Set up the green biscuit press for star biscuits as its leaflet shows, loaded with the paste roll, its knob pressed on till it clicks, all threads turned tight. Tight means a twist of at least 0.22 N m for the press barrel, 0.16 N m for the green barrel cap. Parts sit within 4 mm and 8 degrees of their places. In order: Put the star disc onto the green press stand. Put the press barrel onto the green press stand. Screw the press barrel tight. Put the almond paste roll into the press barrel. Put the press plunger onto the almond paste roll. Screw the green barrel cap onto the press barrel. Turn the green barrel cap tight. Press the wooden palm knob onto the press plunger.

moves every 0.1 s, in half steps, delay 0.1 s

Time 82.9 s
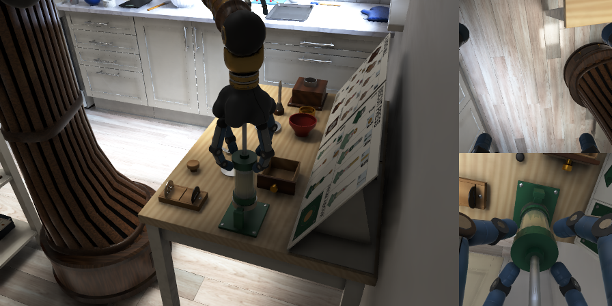C535 R507626426501600500566500425069t500456679i544500679m500544678r455500679e468543522 L508608660500600500530500405195t500610679i610500679m500390679r390500679e429527728

R499498497498406499500t500499500i501500500m500501500
R498500499498404499500
R496500499499404502500
R496500499499406502500
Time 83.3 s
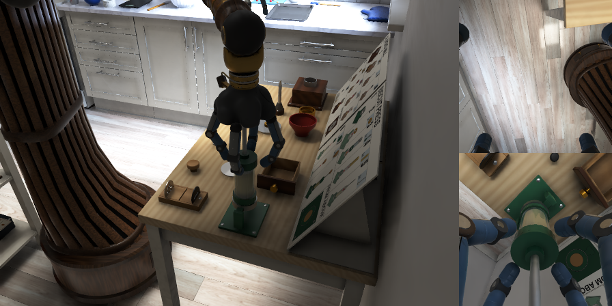C535 R507626426501600500599499486071t500455679i545500679m500545679r455500679e468542522 L508608660500600500530500405195t500610679i610500679m500390679r390500679e429527728

R496500499500406500500
R498498499500404500500
R498496499500404500500
R498498499500406500500
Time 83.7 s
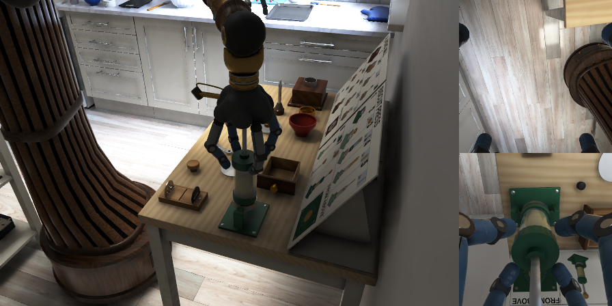C535 R507626426500600500583500556071t500455679i545500679m500545679r455500679e468540522 L508608660500600500530500405195t500610679i610500679m500390679r390500679e429527728

R496500499498406499500
R496500499498406499500
R498498499500406500500
R498498499500406500500
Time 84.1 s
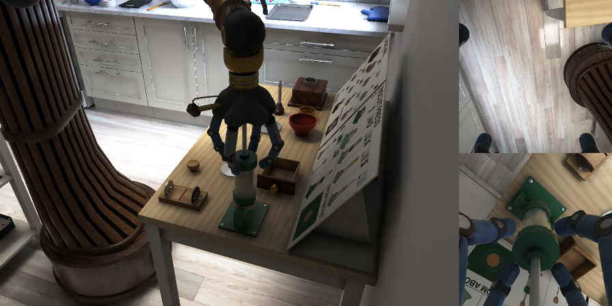C535 R507626426501600500516500599071t500455679i545500679m500545679r455500679e468539522 L508608660500600500530500405195t500610679i610500679m500390679r390500679e429527728

R496500499500404500500
R496500499500404500500
R499498497498406499500
R498498499498406499500e501504498
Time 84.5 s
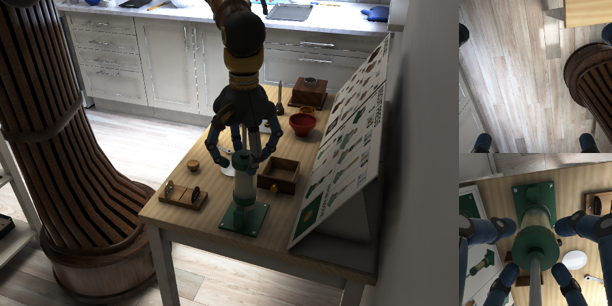C535 R507626426500600500454500589071t500455679i545500679m500545679r455500679e468537521 L508608660500600500530500405195t500610679i610500679m500390679r390500679e429527728

R498498499500406500500
R496498499500406500500e499486489
R496498499500416500500t500504500i496500500m500496500r504500500
R496500499500442500500t500510500i490500500m500491500r510500500
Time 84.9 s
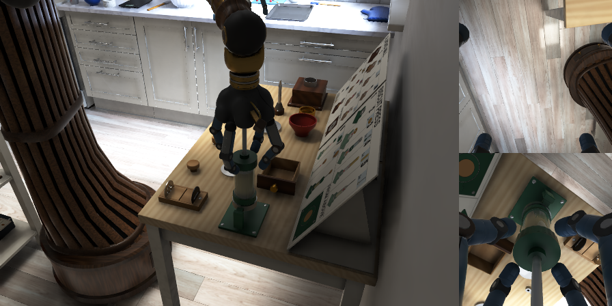C535 R507625426500600500407500536071t500455679i545500679m500545679r455500679e467534521 L508608660500600500530500405195t500610679i610500679m500390679r390500679e429527728

R498500499500468500500t500511500i488500500m500489500r512500500
Rt500501499i497500499m500497499r503500499
R496498499500514500500t500509496i485500494m500486494r514500494
R496498499500552500500t500520490i470499484m501470485r529500485e503522499
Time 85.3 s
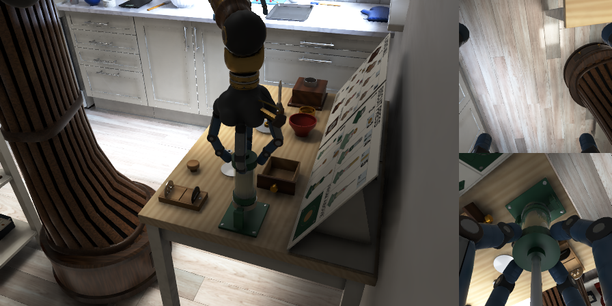C535 R507626426500600500401500517056t500462678i538500679m500538679r463500679e467534521 L508608660500600500530500405195t500610679i610500679m500390679r390500679e429527728

R499498497500580500500t500528486i459500476m500460477r540500477
R498496499500592500500
R498496499500594500500r538499477
R498496499500592500500
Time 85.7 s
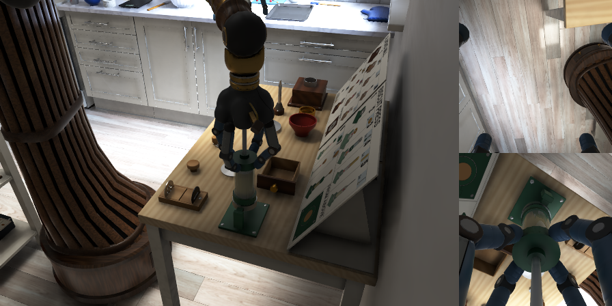C535 R507626426500600500429500570051t500465677i536499678m501536677r465501678e468537521 L508608660500600500530500405195t500610679i610500679m500390679r390500679e429527728

R498496499500592500500i461501476
R498496499501592498500
R498496499501592498500
R498496499500592500500
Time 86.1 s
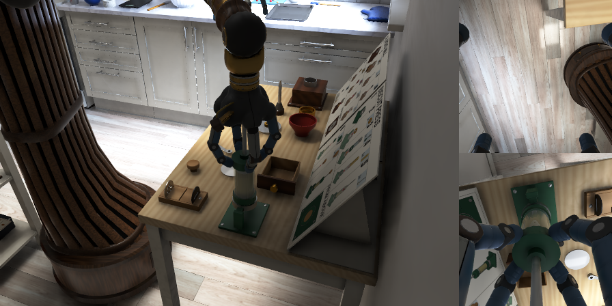C535 R507626426501600500491500600051t500465677i536499678m501536677r465501677e468539522 L508608659500600500530500405195t500610679i610500679m500390679r390500679e429528728

R498496499500592500500
R498496499500592500500i461502477m498462478r537498478
R498496499500592500500
R498496499501592498500
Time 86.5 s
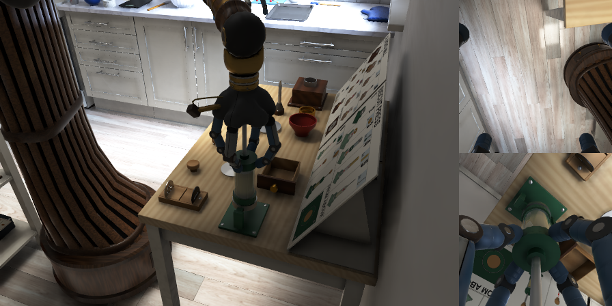C535 R506626426500600499558500581051t500465677i536500678m500536677r465501678e468541522 L508608660500600500530500405195t500610679i610500679m500390679r390500679e429528728

R500496500501592498500
R500496500501592498500
R500496500501592498500
R500496500500592500500
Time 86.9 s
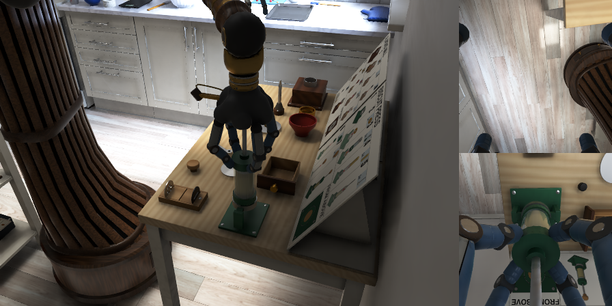C535 R506626426500600499597500524051t500465677i536500678m500536677r465500678e468542523 L508608659500600500530500405195t500610679i610500679m500390679r390500679e429528728

R500496500500582500500
R498496499501566498500
R498496499501558498500
R500496500501558498500
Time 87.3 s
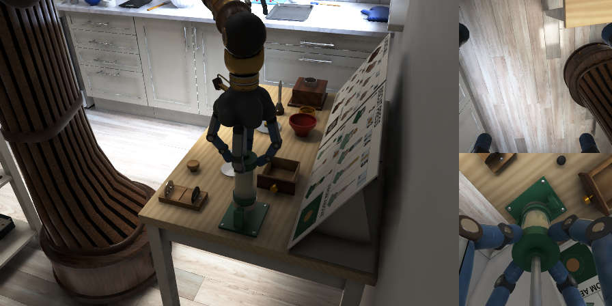C535 R506626426500600500595500467051t500465677i536499678m501536677r465501678e468543523 L508608659500600500530500405195t500610679i610500679m500390679r390500679e429528728

R500496500501540498500t500526486i461504477m497462478
R500496500501518498500i461508477m492462478r537493478
Ri461511477m489462478r536490478
hold
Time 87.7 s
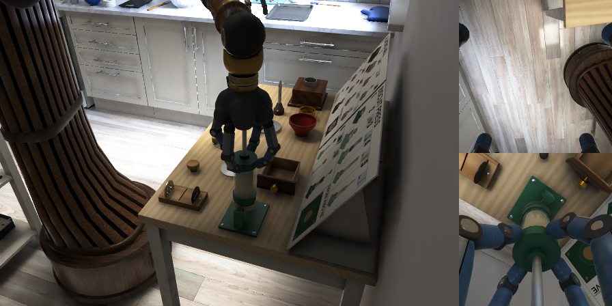C535 R506626426500600500585500447051t500465677i536495678m506535677r466505677e468543522 L508608659500600500530500405195t500610679i610500679m500390679r390500679e429528728

Rt500524488i463507479m494464480r534494481
R502496501500502500500t500511495i483504493m496483493r516496493
R502496501500498500500t500499500i500499500m501500500r500501500
Ri501500500m500501500r499500500
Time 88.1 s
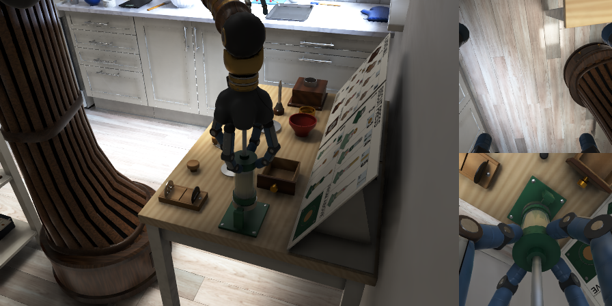C535 R506626426500600500586500449052t500464678i537495678m505536677r466504678e468543522 L508608660500600500530500405195t500610679i610500679m500390679r390500679e429528728

Rt500499500i501500500m500502500r499501500
Rt500499499i501501499m500502499r499501499
R497498501501500498500t500498499i503501500m500504500r498501499
R498478499t500494500i507503500m498507501r492498500
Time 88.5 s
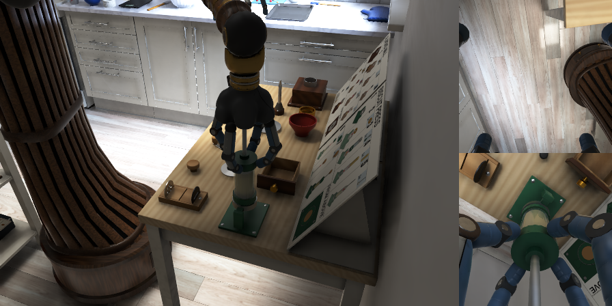C535 R507626426500600500586500449058t500460678i538495678m505538677r462505678e468543522 L508608660500600500530500405195t500610679i610500679m500390679r390500679e429528728

R496452499t500497501i501505501m495502502r496495501
R494422500t500502500i495504499m495496499r504495499
R493400502t500513496i481502494m497482494r520497494
R491392508t500501501i499501501m499499501r501499501
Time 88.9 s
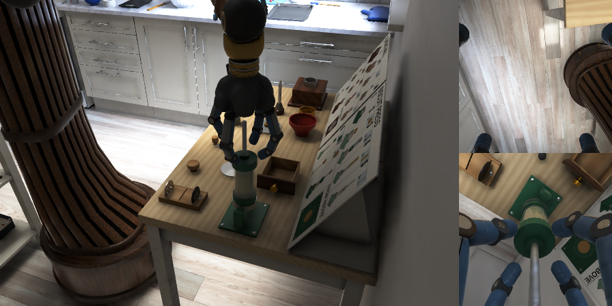C535 R507613426501600500586499449060t500459678i538499678m501539678r461500678e467534524 L508608660500600500530500405195t500610679i610500679m500390679r390500679e429528728

R486392512t500503499i495500499m500495499r504500499
R473410531t500496502i509500503m500508503r491500503
R458436554t500498501
R448484565
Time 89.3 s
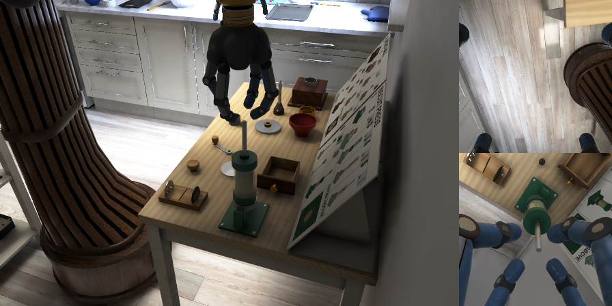C535 R502592432501600500586499449054t500462678i536500678m500536677r464500677e465523532 L508608659500600500530500405195t500610679i610500679m500390679r390500679e429528728

R445534569
R448570565
R452584558
R456588553
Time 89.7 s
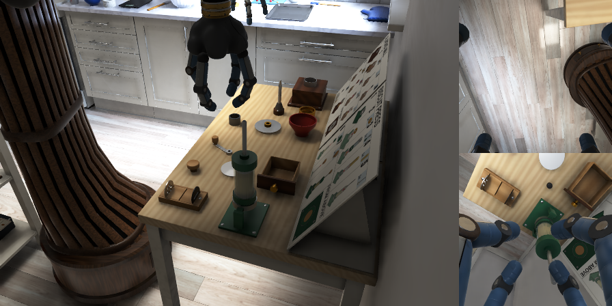C535 R492601447502600500586499449059t500460679i540500678m500539678r461500678e463528549 L508608660500600500530500405195t500610679i610500679m500390679r390500679e429528728

R457590549
R457590549
R459590550
R459588550
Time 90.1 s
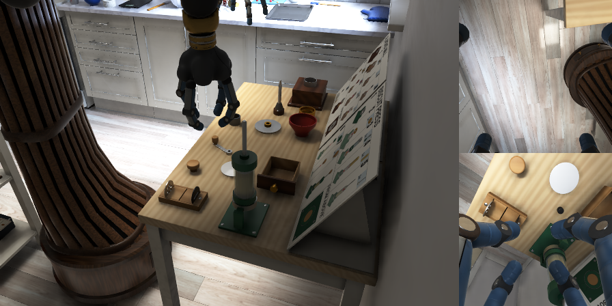C535 R483621458501600500586499449059t500460679i540500678m500539678r460500678e460537560 L508608660500600500530500405195t500610679i610500679m500390679r390500679e429528728

R460588548
R460590548
R462592547e481558542 Le508506496
R466588542
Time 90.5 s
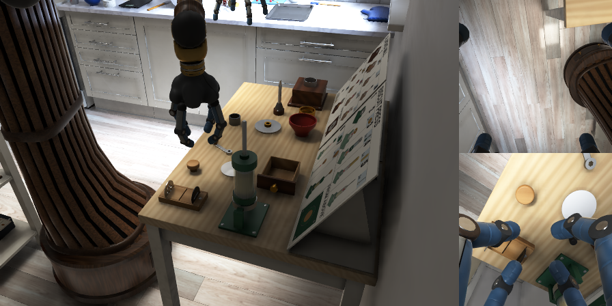C535 R475641470501600500586499449059t500460679i540500678m500539678r460500678e456548570 L508608660500600500530500405195t500610679i610500679m500390679r390500679e429528728

R468580536
R478566523
R491548510
R496528501
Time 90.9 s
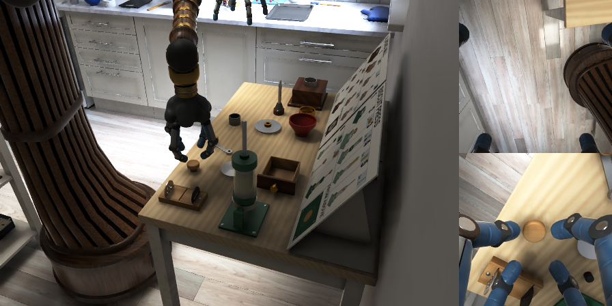C535 R469658477500600500586499449059t500460679i540500678m500539678r460500678e454556574 L508608660500600500530500405195t500610679i610500679m500390679r390500679e430528728

hold
hold
hold
R499514497
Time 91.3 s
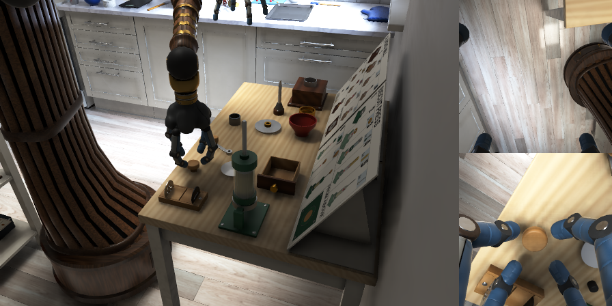C535 R469659477501600500586500449059t500460679i540500678m500539678r460500678e454557574 L508608660500600500530500405195t500610679i610500679m500390679r390500679e430528728

R499528497
R497532495
R499528496
R499516497
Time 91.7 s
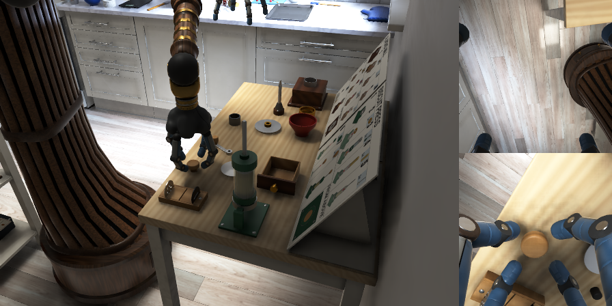C535 R469665476500600500586500449059t500460679i540500678m500539678r460500678e454560573 L508608660500600500530500405195t500610679i610500679m500390679r390500679e430528728

hold
hold
R496502499t500502500i498500500m500498500r502500500
R496504499t500508500i492500500m500492500r507500500
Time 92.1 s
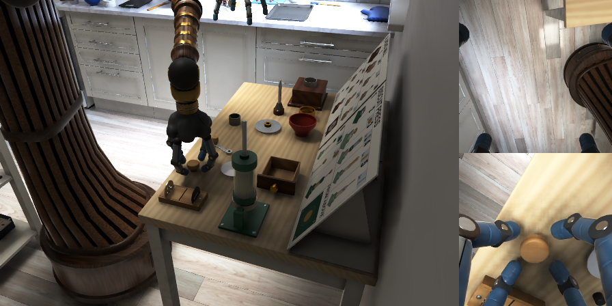C535 R469666476500600500586500449059t500460679i540500678m500539678r460500678e454561573 L508608660500600500530500405195t500610679i610500679m500390679r390500679e429528728

Rt500512500i489500500m500489500r511500500
R498500499t500512500i489500500m500489500r511500500
Rt500510500i488500500m500489500r512500500
Rt500503499i494500498m500494498r505500498
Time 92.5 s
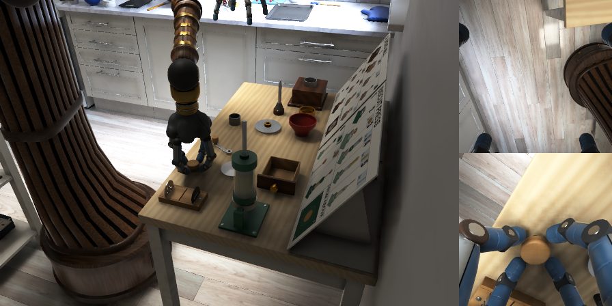C535 R469667477500600500586500449034t500474679i527500679m500528679r473500679e454561573 L508608660500600500530500405195t500610679i610500679m500390679r390500679e430528728

Rt500512493i482500490m500481490r517500490
R499496497t500522486i469500480m500468479r530500480
R499476497t500526483i464501475m500463474r536501476
R499452496t500526483i463501475m500462474e500478506
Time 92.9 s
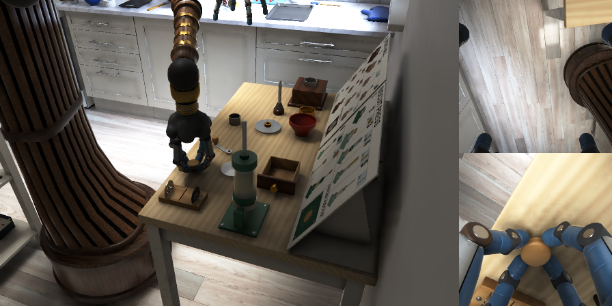C535 R469666476500600500586500449030t500476678i525499678m500526678r475500677e454560573 L508608660500600500530500405195t500610679i610500679m500390679r390500679e430528728

R506428489r535500476e501470503
R510412480e508456494
R518406470
R523410461m499462474
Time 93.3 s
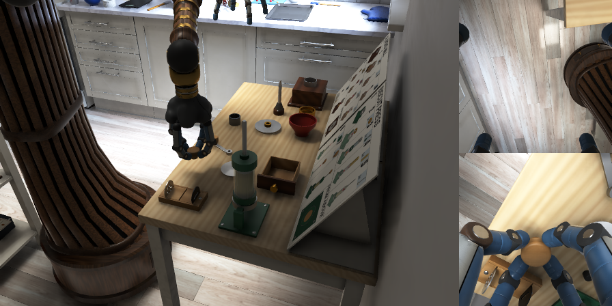C535 R471650474501600500586499449030t500476677i525500677m501526678r475500677e455550572 L508609660500600500530500405195t500610679i610500679m500390679r390500679e429529728

R531410455
R532416451
R535418448
R536420446
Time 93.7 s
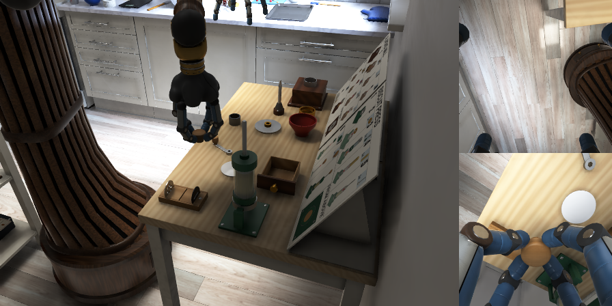C535 R478630464501600500586500449030t500476677i525500677m500526678r475500677e459540563 L508608660500600500530500405195t500610679i610500679m500390679r390500679e429528728

R536422444
R539424443
R539426441
R539426441
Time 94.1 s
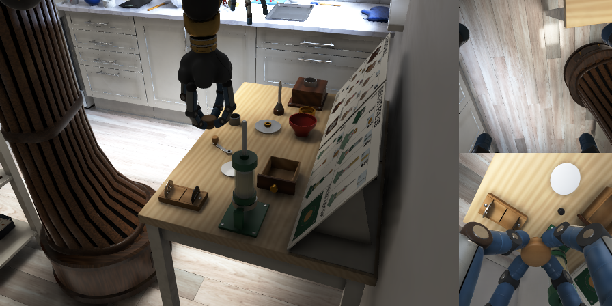C535 R487613452500600500586500449030t500476677i525500677m500526678r475500677e462532551 L508608660500600500530500405195t500610679i610500679m500390679r390500679e429528728

R539428441
R542430440
R543430438
R543436436
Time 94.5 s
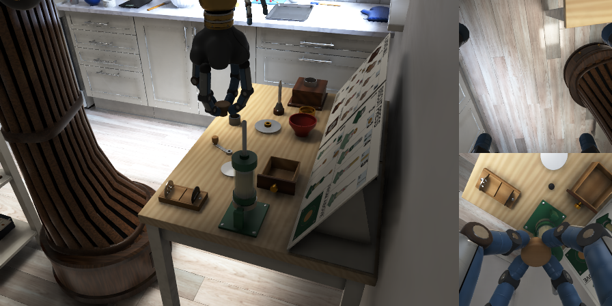C535 R498595438500600500586500449030t500476677i525500677m500526678r475500677e464525536 L508608660500600500530500405195t500610679i610500679m500390679r390500679e429528728

R541452437
R537474442
R524504464
R507524485
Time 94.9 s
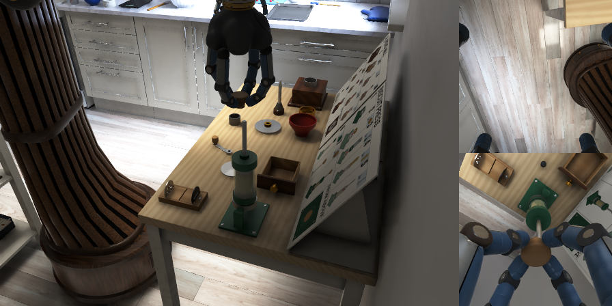C535 R506589427499600500586501449030t500476677i525500677m500526678r475500677e465524522 L508608660500600500530500405195t500610679i610500679m500390679r390500679e429528728

R498520499
R497506503
Rt500525484i464500475m500461473r535499477
hold
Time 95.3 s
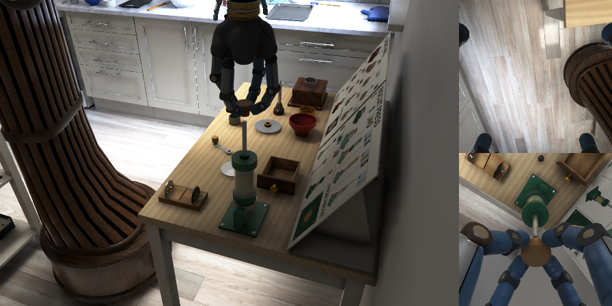C535 R506592426500600500586500449030t500476677i525500677m500526678r475500677e466525522 L508608660500600500530500405195t500610679i610500679m500390679r390500679e429528728

R497502497
R497510497
R496518499502500501500
R496520499
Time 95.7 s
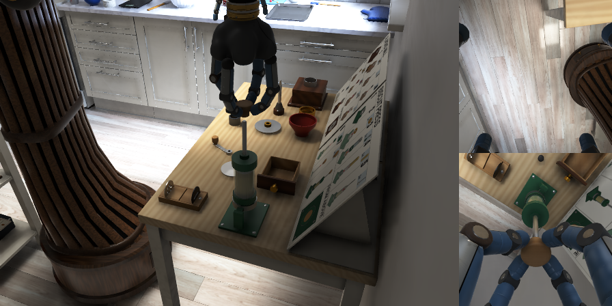C535 R506594426500600500586500449030t500476677i525500677m500525678r475500677e466526522 L508608660500600500530500405195t500610679i610500679m500390679r390500679e429528728

R498518499
R498518499
R498516499
R496510499
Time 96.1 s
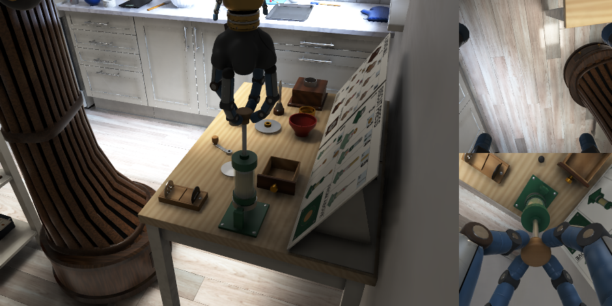C535 R506598426500600501586500449030t500476677i525500677m500525678r475500677e466528522 L508608660500600500530500405195t500610679i610500679m500390679r390500679e429528728

hold
hold
hold
R498512499
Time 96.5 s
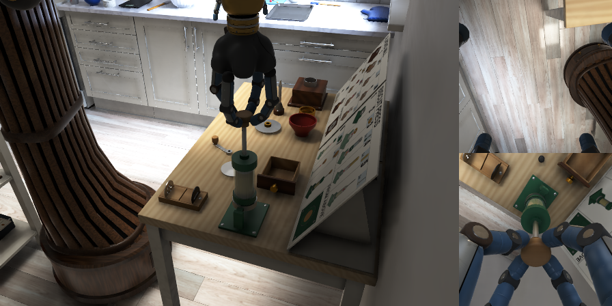C535 R506599426500600501586500449030t500476677i525500677m500525678r475500677e466528522 L508608660500600500530500405195t500610679i610500679m500390679r390500679e429528728

R498526499
R498536499
R499540497
R499538497m500462474r536500475
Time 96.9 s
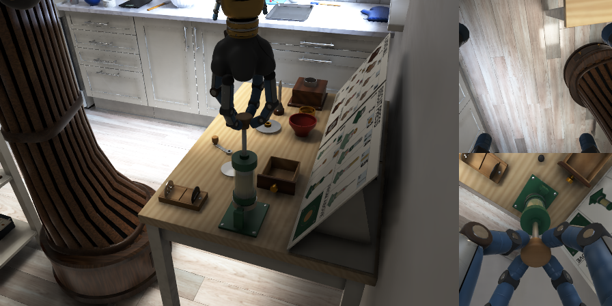C535 R506600426501600500586499449030t500476677i525500677m500525677r475500676e466530522 L508608660500600500530500405195t500610679i610500679m500390679r390500679e429528728

R499540497
hold
hold
R498526499
